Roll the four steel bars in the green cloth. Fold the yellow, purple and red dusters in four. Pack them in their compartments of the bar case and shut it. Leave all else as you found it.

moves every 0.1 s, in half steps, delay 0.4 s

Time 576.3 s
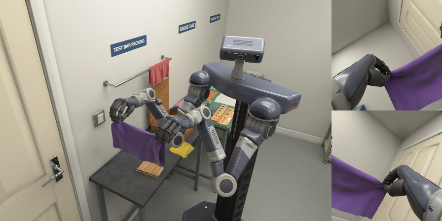C529 R455622454463555425468417454000t513545623i521557626m504557625r488551621l473553610e516683512 L498621423440552440531585543000t515456623i521444625m504445624r488450620l473447609e564677423

hold
hold
hold
hold
hold
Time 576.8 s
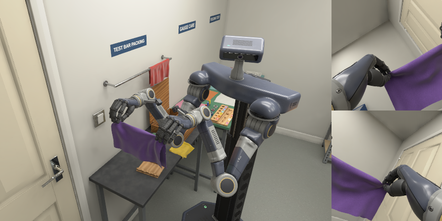C529 R455621454464555425468417454000t513545623i521557626m504557625r488551621l473553610e515683511 L499621423440552439531585543000t515456623i521444625m504445624r488450620l473447609e565677423

hold
hold
hold
hold
hold
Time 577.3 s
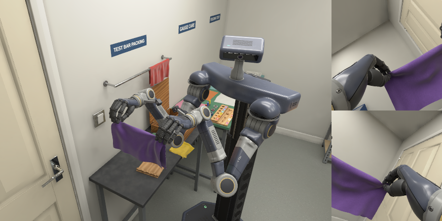C529 R455622454464555425468417454000t513545623i521557626m504557625r488551621l473553610e515683511 L499621423440552439531585543000t515456623i521444625m504445624r488450620l473447609e565677423

R495512508 L496512509502500499500
R488528514502500499500 L489528516
R480542521503498498500 L481542523503498498500
R475552524505498497500 L476552526507498496500
R471562526505498497500 L472562528507498496500
R470568527506498494500 L472570531506498494500e510522522
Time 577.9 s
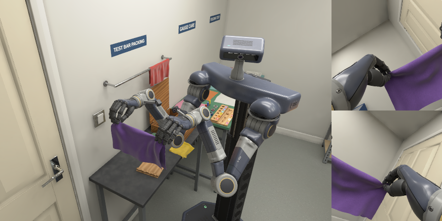C529 R454624454464556425468417454000t513545623i521557626m504557625r488551621l473553610e516683512 L498623424440553440531584544000t515456623i521444625m504445624r488450620l473447609e565677424

R470570527506498494500 L473572530507498496500e509520520
R470572524507496496500 L475572529507498496500e509518520
R470574524505498497500 L476572526509498495500
R474574522505498497500 L476572526509498495500
R475574521507498496500 L477574525506498494500
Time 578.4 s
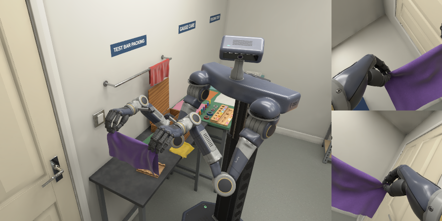C529 R446640461467561427466421449000t513545623i521557626m504557625r488551621l473553610e517689519 L490640431444559442533581549000t515456623i521444625m504445624r488450620l473447609e567683430

R476572519507498496500 L478574522506498494500
R478574518507498496500 L479574519509498495500e506510515
R477574516507498496500 L481576518509498495500e505508513
R478576513507498496500 L482576517507498496500e504508514
R479576512507498496500 L482578517507498496500e505508516
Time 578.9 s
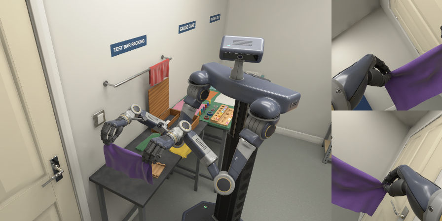C529 R438661467471566430464425444000t513545623i521557626m504557625r488551621l473553610e520693526 L483661438448565445536576555000t515456623i521444625m504445624r488450620l473447609e570688436

R482576513507498496500 L484578516507498496500e502508515
R482578513507498496500 L484576516507498496500e499506514
R481580511507498496500 L483578515509498495500e497504515
R484578509507498496500 L484580512509498495500e497502515
R486578508507498496500 L488580512507498496500e499502514
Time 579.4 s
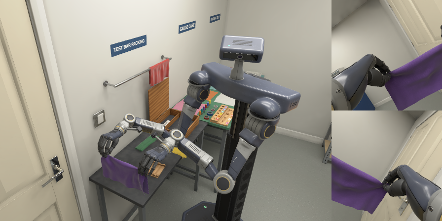C529 R431682471476571434462430439000t513545623i521557626m504557625r488551621l473553610e521695530 L477682443452571448538570561000t515456623i521444625m504445624r488450620l473447609e572691440

R488580507507498496500 L492578510507498496500e498502513
R493578504508500498500 L495580508508498498500e498504513
R496578505508500498500 L496580505508500498500e500504512
R499572503505500497500 L500574504505500497500e500502512
R501564502503500498500 L502564503505500497500
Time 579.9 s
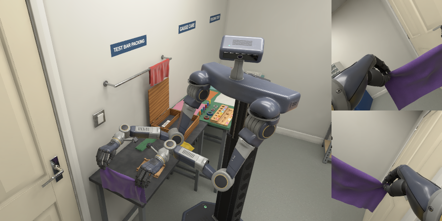C529 R426705474480576438461436434000t513545623i521557626m504557625r488551621l473553610e520695531 L473705447456576452539564566000t515456623i521444625m504445624r488450620l473447609e571692445

R503552501504500500500 L502552503
R504538502504500500500 L503538501502500499500
R503518501 L503520501
R503504501
hold
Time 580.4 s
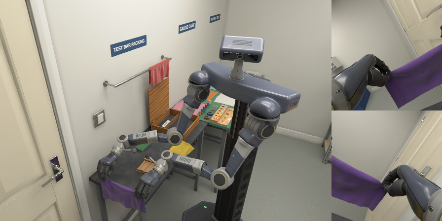C529 R425725475483579442460440431000t513545623i521557626m504557625r488551621l473553610e518694532 L472725448458580456540559570000t515456623i521444625m504445624r488450620l473447609e571693448

hold
hold
hold
R503498498 L502498496
hold
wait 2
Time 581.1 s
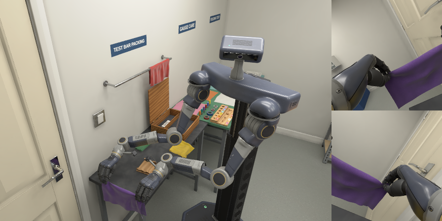C529 R425729475483580443460441430000t513545623i521557626m504557625r488551621l473553610e517694532 L472729448459580456540559570000t515456623i521444625m504445624r488450620l473447609e571694449

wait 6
R502504499 L503506501
R503512501498500501500 L503514501
R502520503 L504520502
R502526503 L505526504
R503528505498500501500 L504530507498500501500
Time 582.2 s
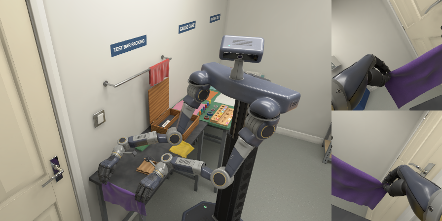C529 R425729475483580443460441430000t513545623i521557626m504557625r488551621l473553610e517694532 L472729448459580456540559570000t515456623i521444625m504445624r488450620l473447609e572694449

R505528509 L505530509
R506526510498500501500 L508526509
R508526509498500501500 L509526511499500503500
R511524515497500502500 L511526515
R514524520497500502500 L514524520497500502500
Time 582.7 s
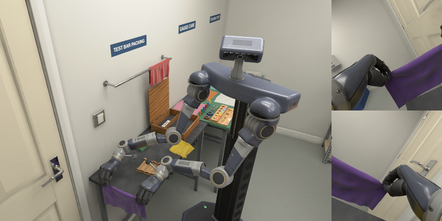C529 R425735476483580442460440430000t513545623i521557626m504557625r488551621l473553610e516694533 L472735449459580456540559570000t515456623i521444625m504445624r488450620l473447609e571694451

R517522525 L518520522
R520518526498500501500 L518518527497500502500
R520512526497500502500 L518514527e492496514
R518508527497500502500 L518510527497500502500
R519506528497500502500 L518506527497500502500
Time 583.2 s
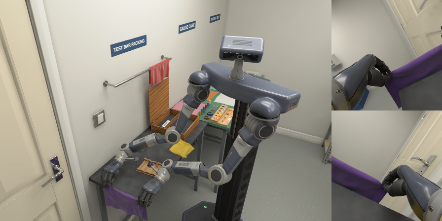C529 R427743479482578440461438432000t513545623i521557626m504557625r488551621l473553610e516694534 L474743452457578454539561568000t515456623i521444625m504445624r488450620l473447609e570694455

R519506528497500502500 L519506528497500502500
R520506530497500502500 L522506529
R520502530497500502500 L522504529497500502500
R521502527497498502500 L520502530
R519502528497500502500 L519502528497500502500
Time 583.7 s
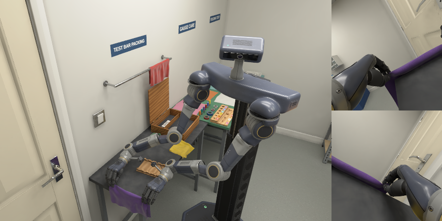C529 R432746487480576438461436434000t513545623i521557626m504557625r488551621l473553610e519696537 L478747460456576452538564566000t515456623i521444625m504445624r488450620l473447609e569693459

R520502530 L519502528
R520502530498500501500 L520502530498500501500
R519500528 L522502529
R519500528498498501500 L519500528498500501500
R519502528498500501500 L519502528498500501500
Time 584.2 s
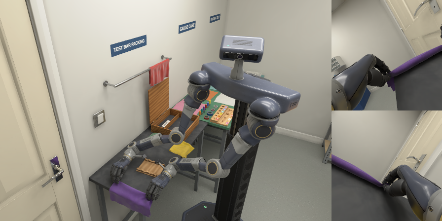C529 R436748495479573435463433436000t513545623i521557626m504557625r488551621l473553610e523698540 L483748468455574450537567564000t515456623i521444625m504445624r488450620l473447609e569694465

R521502527498500501500 L519502528498500501500
R522500529498500501500 L519500528498500501500
R519500528497500502500 L520500530498500501500
R519500528 L520500530498500501500
R519500528 L519502528498500501500
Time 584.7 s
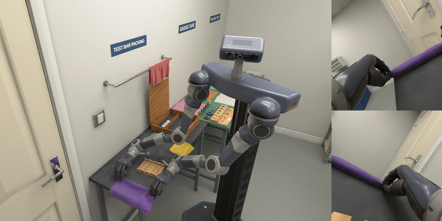C529 R441749503478572434463431437000t513545623i521557626m504557625r488551621l473553610e527700542 L488749476454572449537568563000t515456623i521444625m504445624r488450620l473447609e569694470

R518500527 L518502527
R516502523498500501500 L518500522
R513500518 L515498517498500501500
R510500513 L510500513
R507498508 L507500508
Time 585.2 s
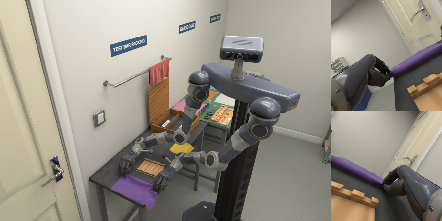C529 R446749512478571433464430438000t513545623i521557626m504557625r488551621l473553610e530701545 L493749485453571447536570562000t515456623i521444625m504445624r488450620l473447609e570692478

hold
hold
hold
Rt503513494i499489496l500501500 Lt502487495i499510497m500504499l500499500
Rt503505498i499493498m500498499r499503501l500503500 Lt501495498i500505498m500501500r500497501l500497500
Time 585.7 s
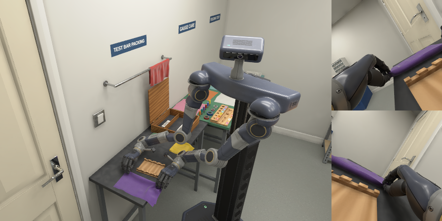C529 R448750516477570432464429439000t513545623i521557626m504557625r488551621l473553610e531702545 L495749489453570447536571561000t515456623i521444625m504445624r488450620l473447609e570692481

Rt502495500i499499499m500499500r499506501l500505500 Lt500504501i500501500m500499501r500493501l500494500
Rt502492502i500501500m500500501r499506501l500505500 Lt500507502i500499500m500498501r500493501l500494500
Rt502492502i500502500r500504500l500504500 Lt500508501m500498500
Lt500506501
R503498498t500495500i500503500m500503500r500504500l500504500 L502498499t500505500i500496500m500497500r500496500l500496500
R502496496i500503500 L501496497t500502500m500497500l500497500
R500494496t500493500i500505500m500506500r500506500l500505500 L500494496t500504500i500494500m500495500r500494500l500495500
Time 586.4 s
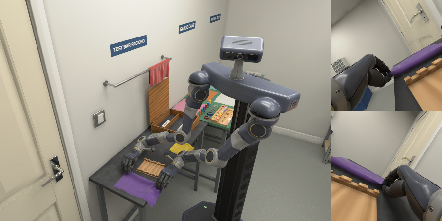C529 R448749516477570432464429439003t515539624i521556625m504557625r487557622l473558610e531702545 L495750489453570447536571561003t515461624i521444626m504443626r488443621l473441609e570692481

R500494496t500493500m500504500r500504500 L499494494
R500494496t500491500i500506500m500506500r500505500l500506500 L500492496t500506500i500495500m500494500r500495500l500494500
R501494495t499491500 L500492496
R501494495 L500494496
R500494496r500501500 L500494496r500499500
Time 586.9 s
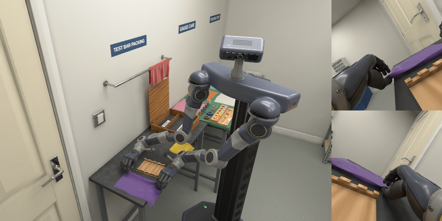C529 R448749515477570432464429439014t515532624i521561625m504562626r487563621l472564610e531702545 L495749488453570447536571561015t515468625i521438626m504438625r488437622l473436609e570692480

R500494496
R501496497 L501498497
R504498502 L503498501
R506498506t500500501 L506498506
R508498509 L509498511
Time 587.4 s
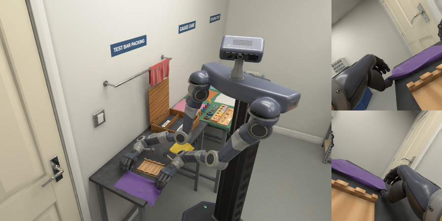C529 R447748514477570432464429439027t515525624i521566625m504567626r487567622l472569610e531702545 L494747487453570447536571561024t515473624i521434626m504433625r487433622l473431609e570693478

R511498515t500501501 L510496513
R514496515t500501500 L511496515
R514494515t500502500 L512494516
R510488513 L514486512503500501500i500499500r500499500
R507478508502500499500 L515476503504502500500
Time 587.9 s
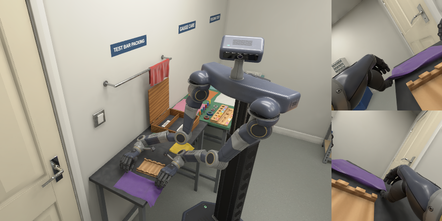C529 R448747515477570432464429439027t515524625i521567625m504567626r487567622l472569610e532702545 L495747488453570447536571561024t515473624i521434626m504433625r487433622l473431609e570693479

R504478502503502498500 L515478494504504500500
Re509504507 L510488494
hold
Re505502516 L501498502
hold
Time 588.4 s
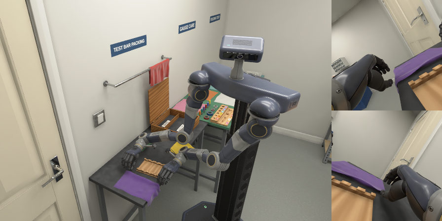C529 R450744519478571433463430438025t515526625i521567625m504567626r487567622l472569610e534703546 L498744491452571449537569562024t515473624i521433626m504433625r487432622l473431609e572694477

R503492501502500499500i500501500m500501500r500501500l500501500e509502516 L505492497502502499500t500501500m500499500l500499500
R504472500503502498500e518504515 L514474492505506497500
R505456497506502494500t500499500r500501500e524504509 L521458485508510498500i500499500m500499500r500499500
R506446494508502493500r500501500 L525448479511514498500
R503444494508502490500i500501500m500501500r500501500l500501500 L523444472511518496500t501501500i500499500m500499500l500499500
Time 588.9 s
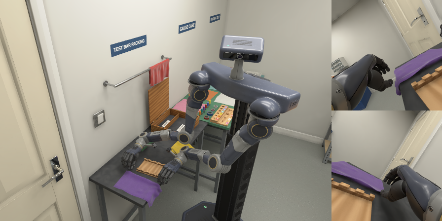C529 R450744519478571434463431438025t515526625i521567625m504567626r487567622l472569610e536703548 L498743491452572450537569562025t515473624i521433626m504433625r487432622l473431609e573695474

R503442489507502489500 L518444468511520496500
R505444485507500489500r500501500 L513448467511520496500i500499500r500499500
R508444482508500490500 L509452464512520497500t500501500
R508446479508502490500t500499500i500501500m500501500l500501500 L507454461512518497500i500499500m500499500l500499500
R507452477507502491500 L503460459511516498500
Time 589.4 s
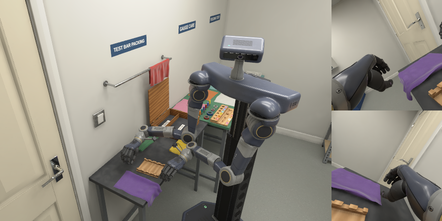C529 R450731518482577439457438435027t515526625i521568625m504568626r487568622l472570610e541704550 L503731486450578463548561563027t515474624i521432626m504432625r487431622l473430609e586701460

R507458477505500492500 L498468462508514498500
R505466481503500494500 L498478469506512499500
R504478486504500495500 L498484478504508500500
R503488494 L500492488
hold
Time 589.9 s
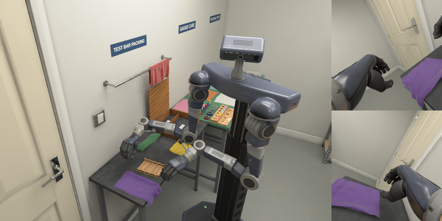C529 R452718513488583445451447431029t515525625i521569625m504569626r487569622l472571610e542704550 L505719477448583481561552560029t515475624i521431626m504431625r487431622l473429609e612705460

hold
hold
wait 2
L501500502
R500500500
hold
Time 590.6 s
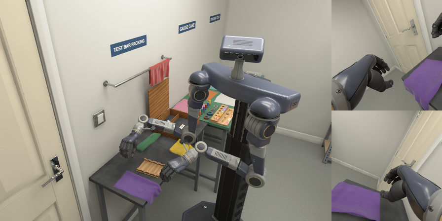C529 R453714510491584447449450430029t515525625i521569625m504569626r487569622l472571610e541704550 L504716473448584485564550558029t515475624i521431626m504431625r487431622l473428609e618704463

hold
hold
R508498490497502502500r500501500 L506500487496500505500t500501500
R514498480495502503500t500499500i500501500m500501500l500501500 L510500473492500510500i500499500m500499500r500499500l499499500
R519500470493502504500 L512502461488500512500
R522500462490504506500t500498500r500501500l500501500 L512502453486500515500t500501500r500499500
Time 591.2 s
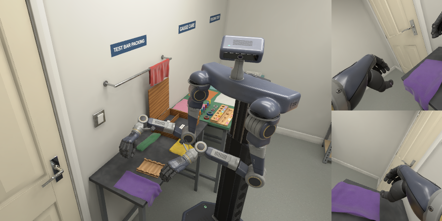C529 R452714510491584447449450430029t515525625i521569625m504569626r487569622l472571610e541704550 L504717474448584485564550558029t515475624i521431626m504431625r487431622l473428609e618704463

R527502456487506505500 L514504448484500516500
R528502453485506506500i500501500m500501500r500501500l500501500 L514506448481500518500t500501500i500499500r500499500l500499500
R530504452486506508500 L512508449479500519500
R531506454486506508500t500499500i500501500m500501500r500501500l500502500 L512508453481500518500t500501500m500499500
R535504456486506508500 L512508458481500518500
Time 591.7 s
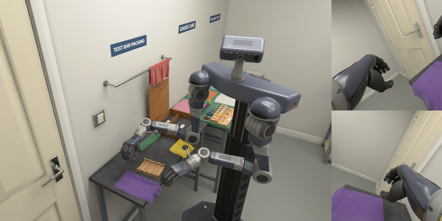C529 R456714503487580441449444435032t515523625i521570625m504570626r487570622l472572610e547705550 L505717464440577477559562553031t515476624i521430626m504430625r487430622l472428609e627702468

R534504459486506508500i500501500m500501500r500501500 L511508463482502520500t500501500i500499500m500499500r500499500l500499500
R537506460485506506500 L509506467484506521500t500501500m500499500
R538508462485506506500t501498500i500502500m500502500r500502500l500501500 L508506470488510519500t500502500i500498500m500498500r500498500l500498500
R539508463486506508500 L508508474491514517500
R538508466488506507500t500498500i500502500m500502500r500502500l500502500 L509508476496518516500t500503500i500498500m500498500r500498500l500498500
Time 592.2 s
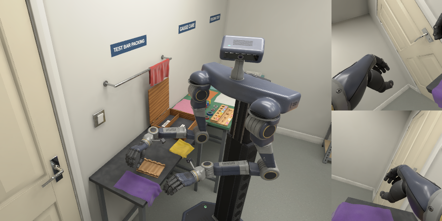C529 R464715490478570433450432446034t515522625i521571625m504571626r487572622l472574610e560704553 L508719451428560465547579539033t515477624i521429626m504429625r487429622l472427609e634699471

R541510467488504507500 L508508479497522515500t500502500
R544512467488504507500t500498500i500502500m500502500r500502500l500502500 L505510481499524514500t500502500i500498500m500498500r500498500l500498500
R544516467490506506500 L500508484504522507500
R542516468490506506500t500498500l500502500 L496504486512518500500t500502500i500498500m500498500r500498500l500498500
R540516474490504506500 L495502487514516496500
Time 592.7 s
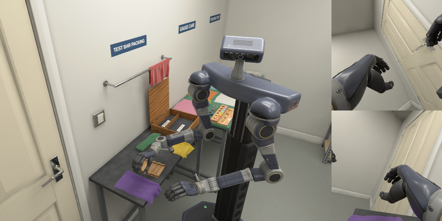C529 R473717480470560426452423457038t515520625i521574625m504574626r487574622l472576610e570702557 L510720443416544470537589527038t515480624i521427626m504427625r487426622l472424609e636699466

R536514479490504506500i500501500m500501500r500501500 L494502490515514494500
R529512483491502505500t500499500 L494500494512512493500l500499500
R522510487495502503500 L495500496509508495500
R514504492 L496500498503504498500
L500498500
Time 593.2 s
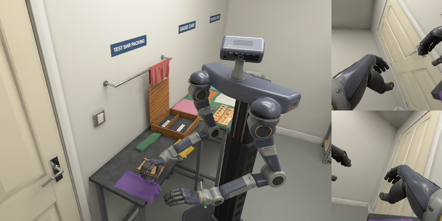C529 R484721471463551422455417468042t515518625i521575625m504575626r487576622l472578610e577700558 L508723439411544490540588526043t514482624i521424626m504424625r487424622l472422609e636699460

L501498502500500500500
hold
hold
hold
L502498503
hold
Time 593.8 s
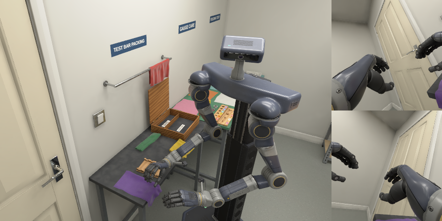C529 R488723468461547421456415471044t515518625i521576625m504576626r487576622l472578610e579699556 L507723439412547497544585529043t514482624i521424626m504424625r487424622l472421609e636699457

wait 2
B500501498
B500506492
B499512483
B499519474
B500525465
B500531457
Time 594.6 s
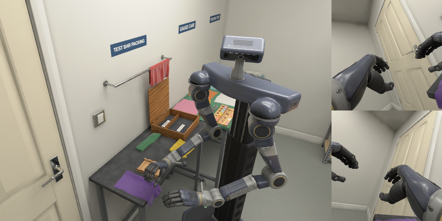C529 R488723469461547421456415471044t515518625i521576625m504576626r487576622l472578610e579699556 L507723439412547497544585529043t514482624i521424626m504424625r487424622l472421609e636699457

B499535449
B500540442
B500545436
B500549431
B501551427
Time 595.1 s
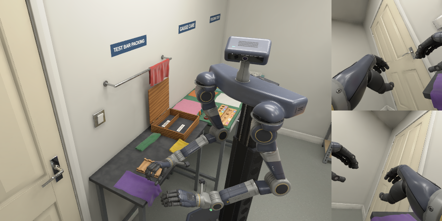C529 R489723472453547426453415476044t515518625i521576625m504576626r487576622l472578610e589699548 L505723440412547506547585524043t514482624i521424626m504424625r487424622l472421609e635699444

B501554423
R500500500 B501556420
B501557419
B501556419
B501556420
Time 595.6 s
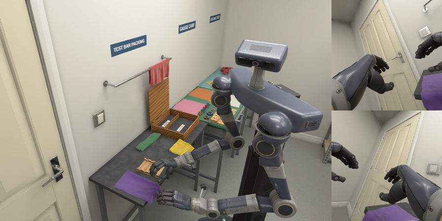C529 R494723477436547439448415488044t515518625i521576625m504576626r487576622l472578610e609699527 L501723443416547528551585512043t514482624i521424626m504424625r487424622l472421609e628699415

B501555421
B501553424
B501551428
B501548432
B500543438
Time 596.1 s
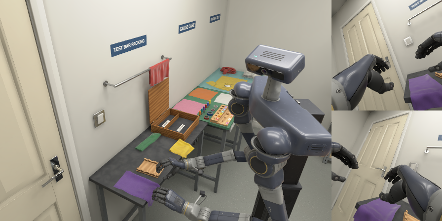C529 R500722483421547462447415505044t515518625i521576625m504576626r487576622l472578610e626699496 L497723448429547552552585496043t514482624i521424626m504424625r487424622l472421609e610699383

B500538445
B499534452
B499529459
B499523467
B500516476
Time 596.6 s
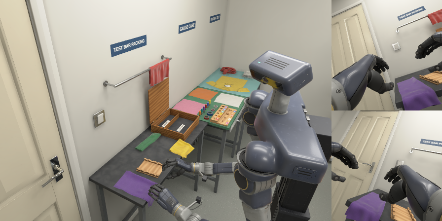C529 R507723486413547484450415518044t515518625i521576625m504576626r487576622l472578610e631699465 L494723453445547569550585482043t514482624i521424626m504424625r487424622l472421609e586699360

B500510485
hold
hold
hold
hold
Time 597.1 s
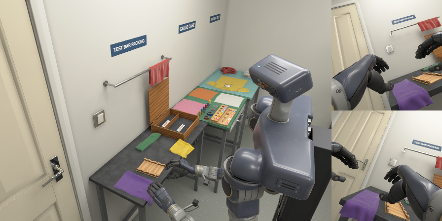C529 R511723487412547497453415525044t515518625i521576625m504576626r487576622l472578610e631699448 L494723456456547576546585475043t514482624i521424626m504424625r487424622l472421609e571699351

hold
hold
R502502499 L502502499
R503512501e500514500 L503512501e500514500
R503526501e500530500 L503526501e500530500
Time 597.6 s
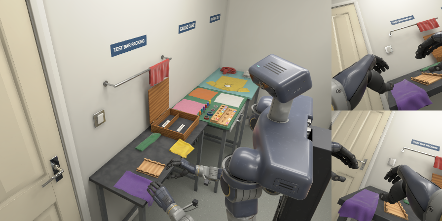C529 R512723487412547498454415526044t515518625i521576625m504576626r487576622l472578610e631699447 L494723457456547577546585474043t514482624i521424626m504424625r487424622l472421609e570699351

R502540499e500540500 L502538499e500540500
R502548499e498542501 L502548499e499542503
R502550499e497542502 L502552499e498542504
R502544499e498540501 L503544501e499542503
R502538499e500540500 L500538500e500540500
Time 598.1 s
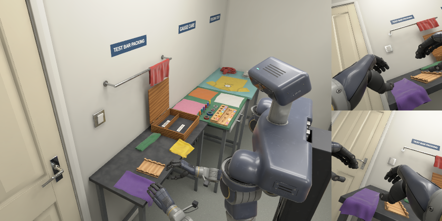C529 R512726487412547498454415526044t515518625i521576625m504576626r487577622l472578610e631702447 L494726456456547577546585474043t514482624i521424626m504424625r487424622l472421609e570702351

R502538499e500540500 L502538499e500540500
R502538499e500540500 L502538499e500540500
R502538499e500540500 L502538499e500540500
R501536502e500540500 L502536499e500540500
R503538501e500540500 L503536501e500540500
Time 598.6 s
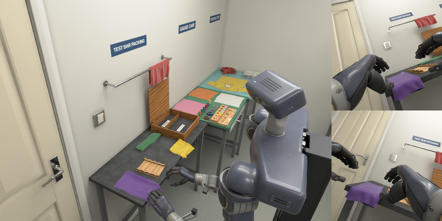C529 R511739487412547498454415526044t515518625i521576625m504576626r487577622l472578610e631713447 L494739456456547577546585474043t514482624i521424626m504424625r487424622l472421609e570713351

R502538499e500540500 L502538499e500540500
R502534499e502540499 L502534499e499540498
R502522499e503536498 L502522499e502536496
R502508499 Le501518497
hold
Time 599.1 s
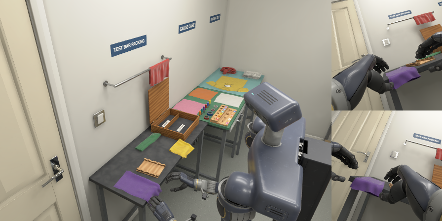C529 R511749487412547498454415526044t515518625i521576625m504576626r487577622l472578610e631724447 L494749456456547577546585474043t514482624i521424626m504424625r487424622l472421609e570724351

hold
hold
hold
R497500499t500498500i500501500m500501500r501502500l500502500 L499500503t501502500i500498500m500498500r500498500l500499500
R493500500501500502500t500497500i500503500m500503500r501503500l500504500 L498502508501500502500t501504500i500496500m500496500r500496500l500497500
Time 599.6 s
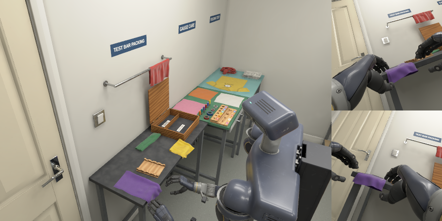C529 R511754487412547498454415526044t515518625i521576625m504576626r487577622l472578610e631731447 L494754456456547577546585474043t514482624i521424626m504424625r487424622l472421609e570731351

R491500501t500497500r500503500 L497502511l500497500
R488500500501500502500t500497500i500503500m500503500r500503500 L495502512501502502500t500503500i500497500m500497500r500497500l500497500
R486500499502500503500t500496500i500504500m500504500r500504500l501503500 L494504513501502502500t500504500i500497500m500497500r500497500l500496500
R483500498r500503500 L496504516502502503500i500497500m500497500r500497500
R481500499500500504500t500495500i500505500m500505500r500505500l500505500 L494502517t500505500i500496500m500496500r500495500
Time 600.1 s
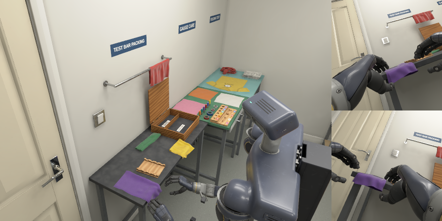C529 R510755487412547498454415525047t515516625i521578625m504578626r488579622l472581610e630731448 L494755458456546577546585475048t515485624i521421626m504421625r487421622l472419609e570731352

R483500498t500497500i499503500m500503500r500503500l500503500 L493502516502500503500l500497500
R483498498502500503500t500495500i499505500m500505500r500505500l500504499 L493502516t500505500i500495500m501495500r500495500l501498500
R483500498502500503500 L495504515501502502500l500496500
R484500500t501495500i500505500m500505500r500505500l500504499 L495502515502502503500t500505500i500495500m500495500r500496500
R486500499501500502500t501495500i500504500m500504500r500504500l500503499 L495502512i500496500m500496500r500496500l500497499
